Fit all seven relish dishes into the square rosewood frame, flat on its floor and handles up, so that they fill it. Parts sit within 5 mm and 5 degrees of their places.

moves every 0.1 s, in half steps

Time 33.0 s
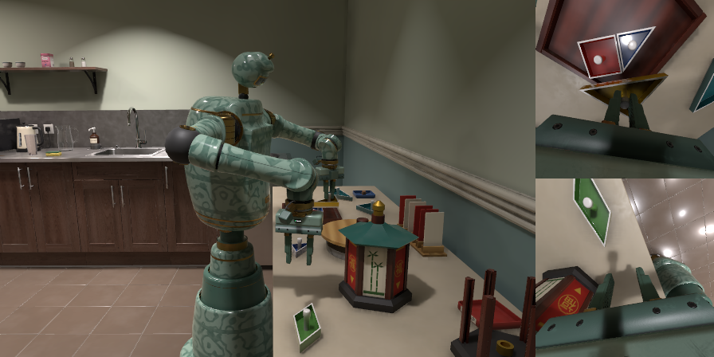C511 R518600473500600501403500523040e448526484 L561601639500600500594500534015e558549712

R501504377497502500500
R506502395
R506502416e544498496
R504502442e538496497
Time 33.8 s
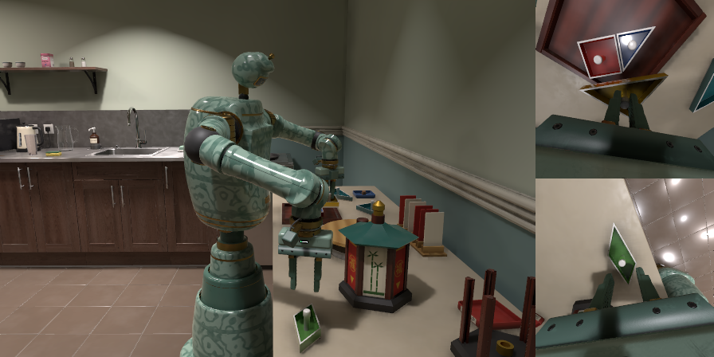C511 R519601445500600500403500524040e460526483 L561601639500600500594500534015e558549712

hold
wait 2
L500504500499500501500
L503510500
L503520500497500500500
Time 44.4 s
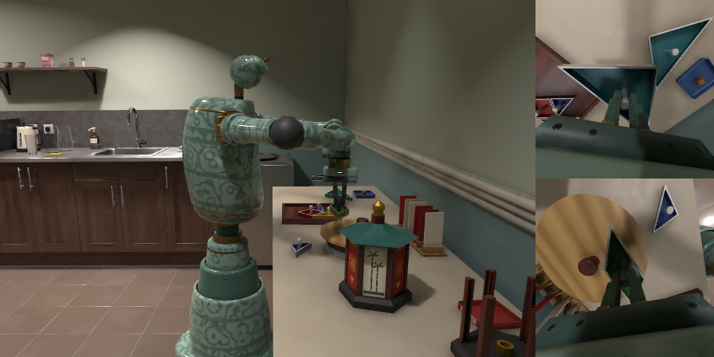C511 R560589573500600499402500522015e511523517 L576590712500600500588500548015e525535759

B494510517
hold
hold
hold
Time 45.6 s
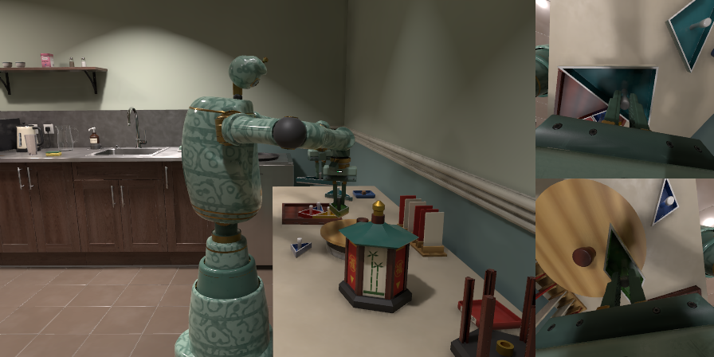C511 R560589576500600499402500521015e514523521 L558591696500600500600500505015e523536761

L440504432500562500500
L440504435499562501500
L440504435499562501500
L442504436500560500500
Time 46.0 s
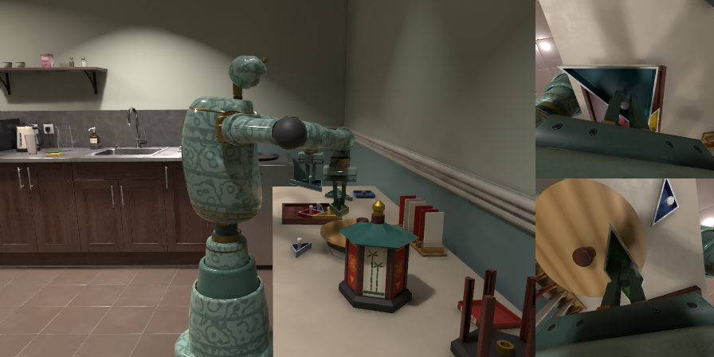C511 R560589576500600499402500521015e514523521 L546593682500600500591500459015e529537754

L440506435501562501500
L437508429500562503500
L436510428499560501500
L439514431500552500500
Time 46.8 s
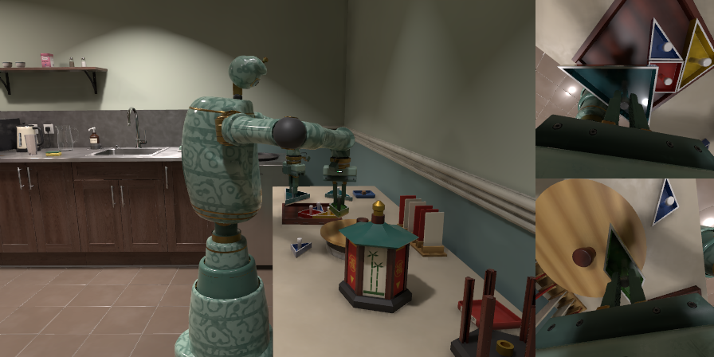C511 R560589576500600500402500521015e514523521 L526600659499600500549501413015e542541730

L499508499
L500502500
hold
hold
L497504506499500499500
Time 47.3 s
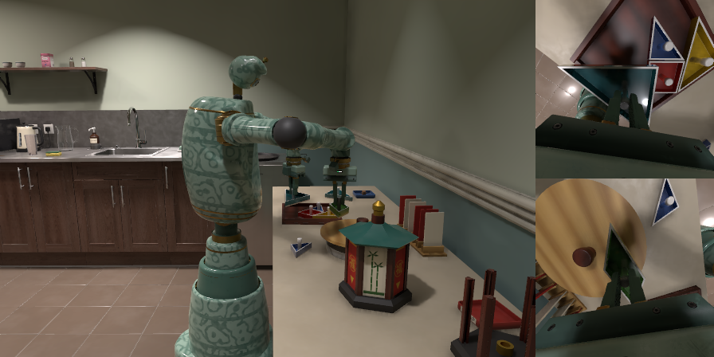C511 R560589576500600500402500521015e514523521 L526601658499600500549500413015e542542729

L496510507497500500500
L496526504
L497540503
L499542501
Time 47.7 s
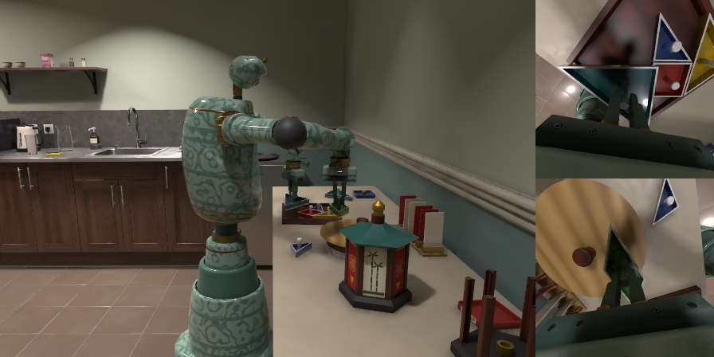C511 R560589576500600499402500521015e514523521 L525607660499600499549500413015e540546731

L500534500
L500528500
L501522499
L500518497
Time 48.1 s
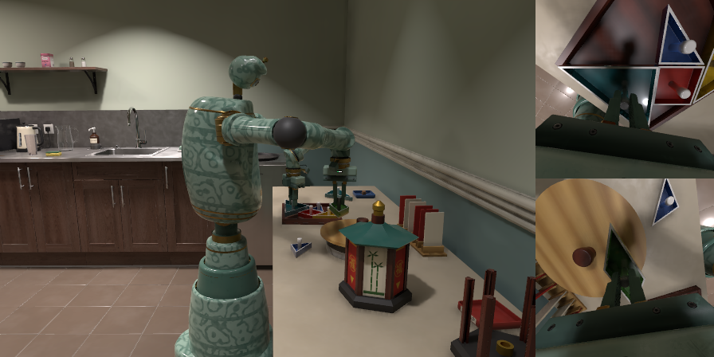C511 R560589576500600499402500521015e514523521 L525614659499600499549499413015e539549731

L499514499
L499510499
L500508500
hold
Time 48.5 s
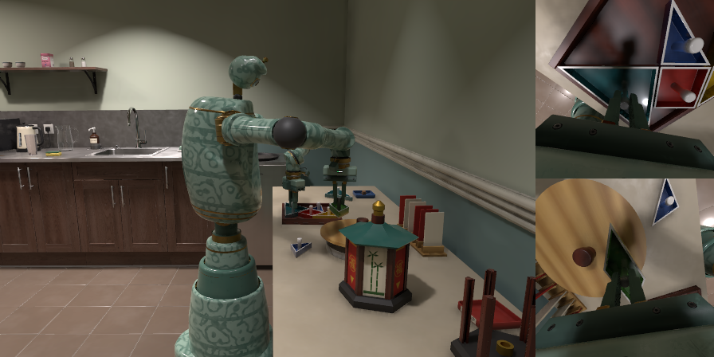C511 R560589576500600499402500521015e514523521 L525617659499600499549499413015e539551731

hold
hold
L499502501500500500525
L499500501
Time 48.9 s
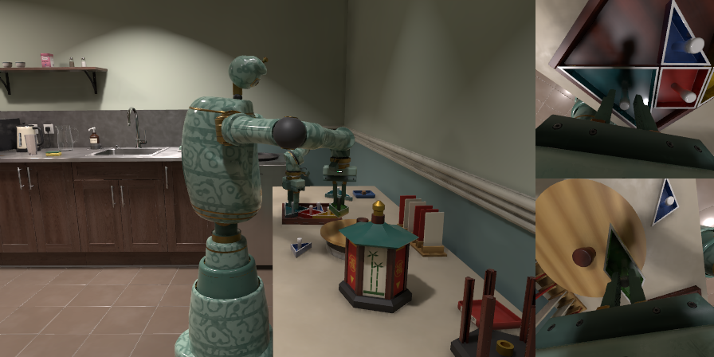C511 R560589576500600500402500521015e514523521 L525617659499600499549499413040e539551731

L500496500
R499498501 L500490500
R499498513 L497484500
R501500528 L499474501
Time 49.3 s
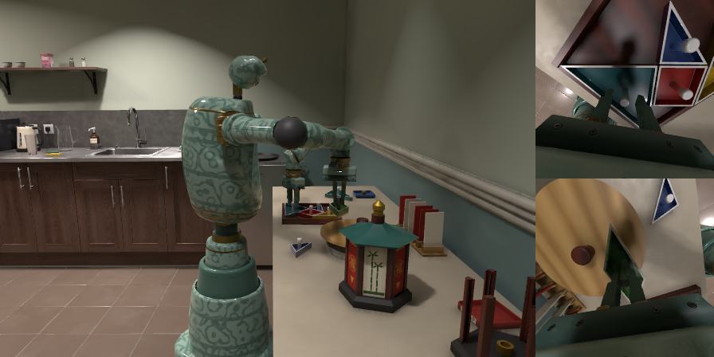C511 R560589578500600500402500521015e514523522 L525614659499600499549499413040e539550731

R504502552500502500500 L504456504
R505504578501504499500 L509440511501498499500
R508506602501506499500 L527444535501494499500e495462538
R507506617501506499500 L548456563501490499500e479464570
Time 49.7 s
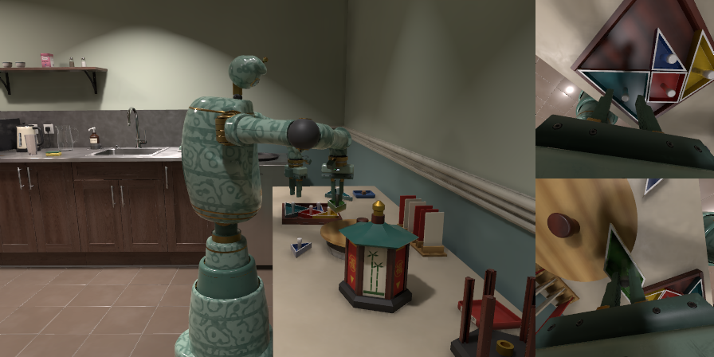C511 R561591596500600500403500524015e524524531 L530603664500600499552499414040e540543735

R509504624500506500500 L565472583500488500500e465466587
R509506624500508500500 L574484591501488501500e456468590
R510506623501508499500 L580492597501486501500e450474582
R507506620501508499500 L577498597500484500500e449482568
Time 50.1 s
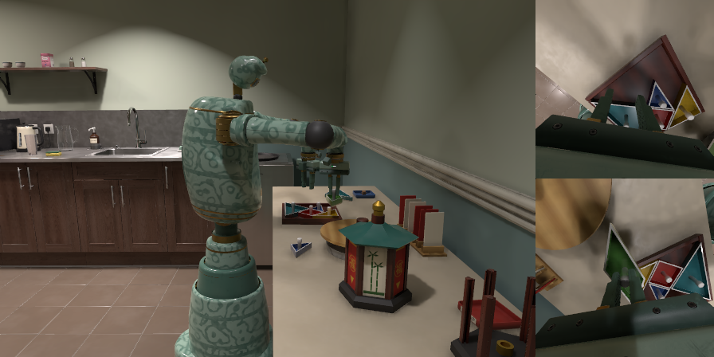C511 R563592623499600500404499529015e538527552 L546600685499600500560500420040e530536753

R507506623501508499500 L578500598501482499500
R510506623501508499500 L578500595501484499500
R510508623501506499500 L578502595500484500500
R510512617501506499500 L578502595500482500500
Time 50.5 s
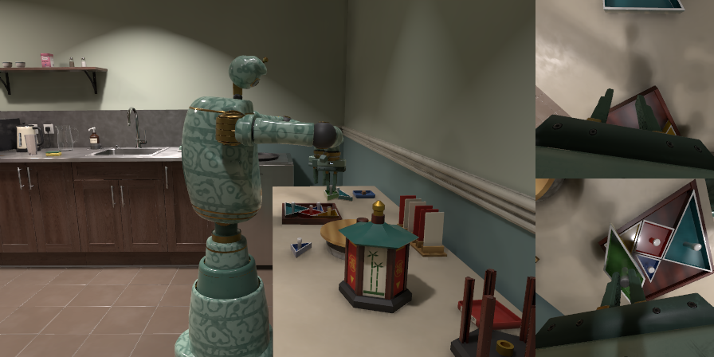C511 R564594650499600500406499534015e545530577 L563601706499600499570500428040e521533763

R508516604501506499500 L578502595501482499500
R507518585 L578502595501484499500
R504524552501502499500 L578504595501486499500
R504526522 L575508593501488499500
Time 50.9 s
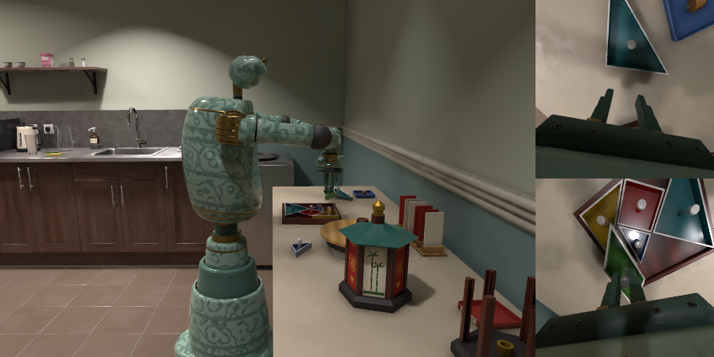C511 R564599665499600500407499537015e544533596 L580602728500600499578500437040e519532765

R502518504 L568512580501490499500
R501510499 L557518565501492499500
L537526542501494499500
L515530519
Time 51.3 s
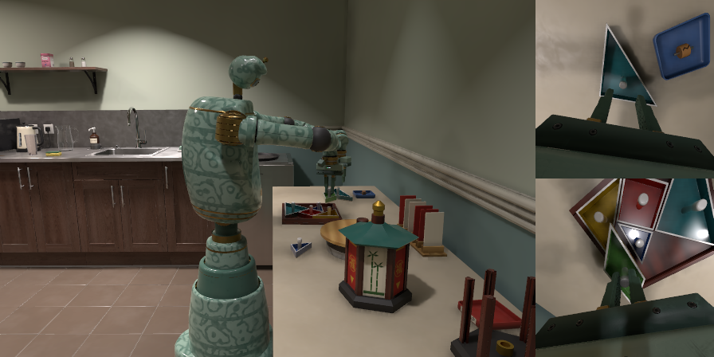C511 R565602666499600500407499537015e543535597 L590606740500600499581500442040e522534762

R499498499 L504522504
L501510499
L500504497
hold
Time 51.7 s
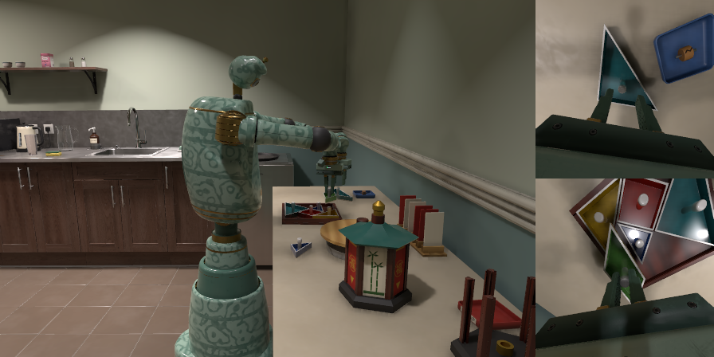C511 R565602666499600500407499537015e543535597 L591609741500600500581500442040e523535761

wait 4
L499498499
hold
L499498499
hold
hold
R497502503 L496506504
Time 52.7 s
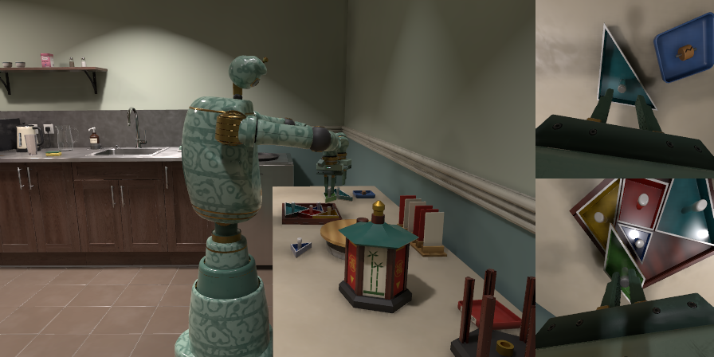C511 R565602666499600500407499537015e543535597 L591609740500600500581500442040e523535761

R497510506500502500500 L495514509
R499522507 L495522509
R499530504 L497526506
R499534501 L499528501
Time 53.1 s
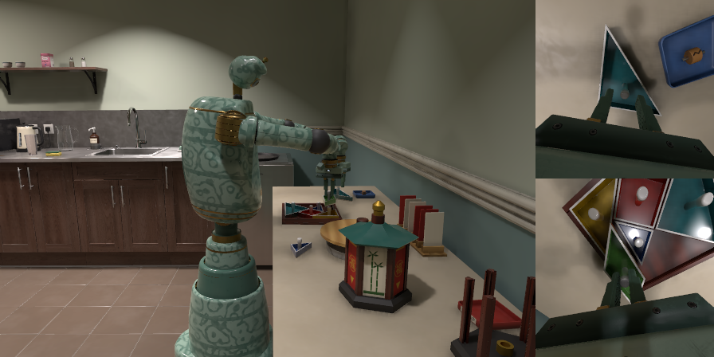C511 R565606667499600500407499538015e543538599 L590613742500600500581500442040e522537761

R497534500 L500528500501500501500
R496528499 L500520500
R496522496500498500500 L499514499
R497518494 L499508499
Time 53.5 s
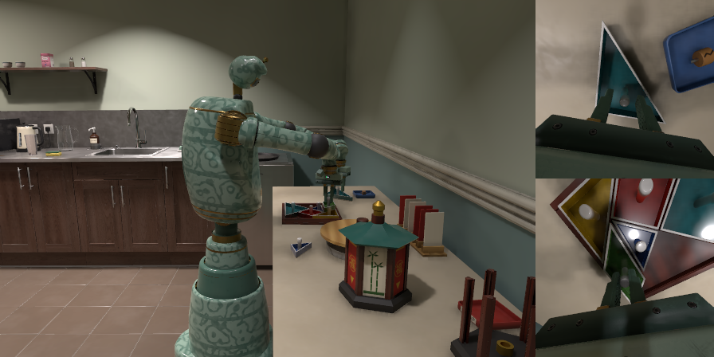C511 R564613667499600500407499537015e542542599 L590618742499600500581501442040e523540760

R498516496 L500506500
R500512497
R500508500
hold
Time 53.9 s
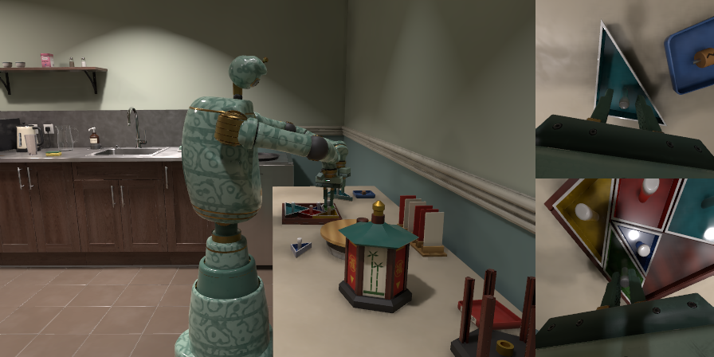C511 R564616666499600500407499537015e541543599 L590619742499600500581501442040e524540759

R497500500
hold
L499498499500500500460
hold
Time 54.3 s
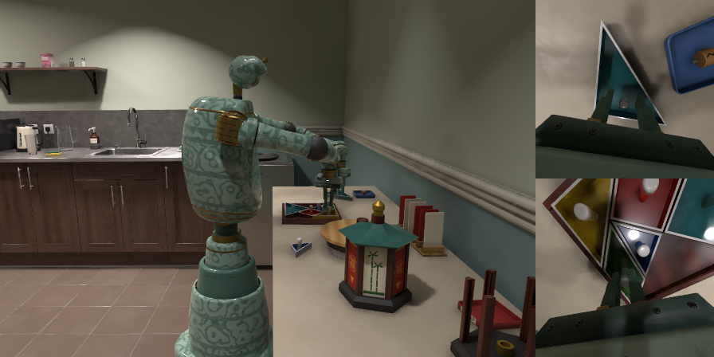C511 R564616666499600500407499537015e541543599 L590619742499600500581501442025e523540759

hold
hold
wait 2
R500500500500500500525
hold
